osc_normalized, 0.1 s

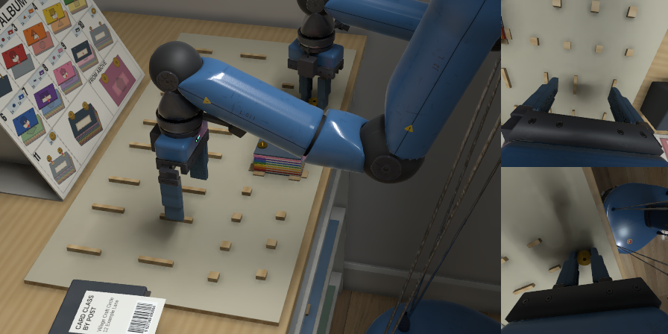R 376 -179 24, 0 0 -100, -97 22 0, 25. L 494 226 93, 0 0 -100, 4 100 0, 94. Base. Camera 105 1167 918, 23 -76 -61, -96 -27 -2

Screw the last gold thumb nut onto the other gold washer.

[0.000, 0.000, 0.000, 0.000, 0.000, 0.000, 0.66, 0.000, 0.000, 0.000, 0.000, 0.000, 0.000, -1.00, 0.000, 0.000, 0.000]
